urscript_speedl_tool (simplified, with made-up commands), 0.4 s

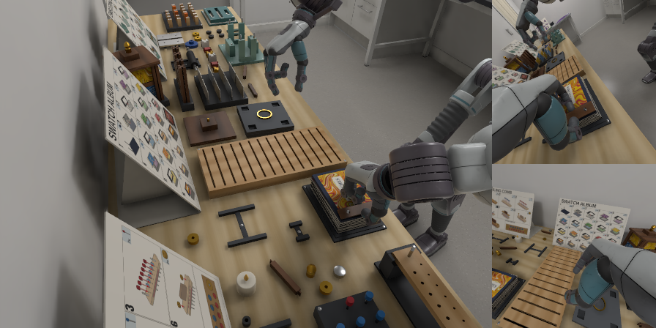R 107 477 831, 12 91 -41, -96 0 -28, 27, tips 21 25 153, 22 91 155, 9 54 93. L 245 593 497, -1 100 -1, 34 -1 -94, 6, tips 25 -38 133, 27 -72 135, 9 -56 79. Base. Camera 650, 0 67 74, 100 1 0

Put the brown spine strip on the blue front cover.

right: speedl(in_tool([0.000, 0.000, 0.000, 0.00, 0.00, 0.00]), a=5)
right: rq_move(197)
right: set_thumb([0.000, 0.000, 0.000])
right: set_index([0.000, 0.000, 0.000])
right: set_middle([0.000, 0.000, 0.000])
left: speedl(in_tool([0.000, 0.000, -0.011, 0.00, 0.00, 0.00]), a=5)
left: rq_move(239)
left: set_thumb([-0.002, 0.026, 0.011])
left: set_index([-0.002, -0.016, 0.005])
left: set_middle([0.000, 0.000, 0.000])
set_base([0.000, 0.000, 0.000])
